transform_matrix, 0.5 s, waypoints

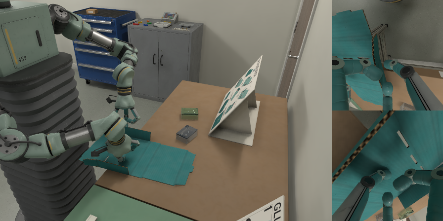R 489 -27 15, -14 38 -91, -33 85 41, 10, tips 0 0 146, 17 9 108, -16 10 109. L 408 133 31, 13 -28 -95, -41 86 -31, 10, tips 0 0 147, 16 -10 108, -16 -10 108. Base. Camera 926 -646 688, -32 79 -53, 92 38 1
right matrix: -0.934 -0.329 -0.142 0.489 -0.358 0.852 0.382 -0.027 -0.004 0.408 -0.913 0.015; gripper: 0.010; thumb: 0.000 0.000 0.146; index: 0.017 0.009 0.108; middle: -0.016 0.010 0.109
left matrix: -0.902 -0.413 0.128 0.408 -0.432 0.857 -0.281 0.133 0.006 -0.309 -0.951 0.031; gripper: 0.010; thumb: 0.000 0.000 0.147; index: 0.016 -0.010 0.108; middle: -0.016 -0.010 0.108
base: 0.000 0.000 0.000

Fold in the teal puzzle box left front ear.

right matrix: -0.935 -0.324 -0.146 0.487 -0.355 0.857 0.374 -0.026 0.004 0.401 -0.916 0.008; gripper: 0.017; thumb: 0.000 -0.012 0.152; index: 0.017 0.009 0.109; middle: -0.017 0.010 0.109
left matrix: -0.693 -0.709 0.130 0.371 -0.721 0.682 -0.125 0.128 0.000 -0.181 -0.984 0.024; index: 0.016 -0.009 0.109; middle: -0.016 -0.009 0.109
